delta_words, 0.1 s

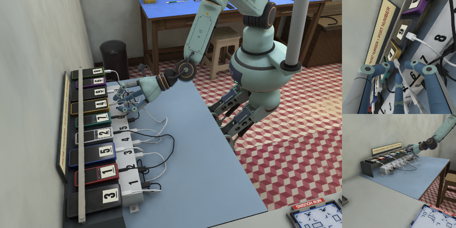R -178 560 695, -91 35 -23, 36 93 2, 26, tips 0 -21 146, 18 11 146, -18 10 147. Base. Camera 672, 0 66 75, 100 0 0

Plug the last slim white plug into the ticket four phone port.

R right 7 up 13 away 2 tipaway 0t500499500i500500500m500500500 B500500500
